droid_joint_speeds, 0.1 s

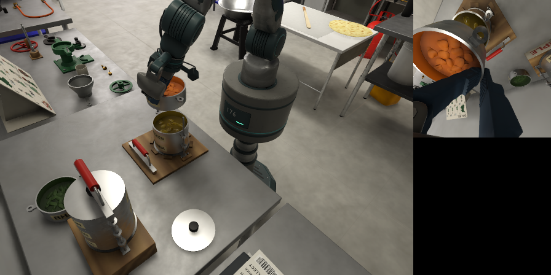R joints -6 17 105 -27 53 88, 564 -35 260, 15 -35 -92, 92 40 0, 3. Torso joints 219. Camera 922 469 707, -54 -45 -71, -67 74 5

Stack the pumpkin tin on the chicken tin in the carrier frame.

[-0.02, 0.07, 0.08, -0.06, -0.13, 0.11, 1.00, 0.000]
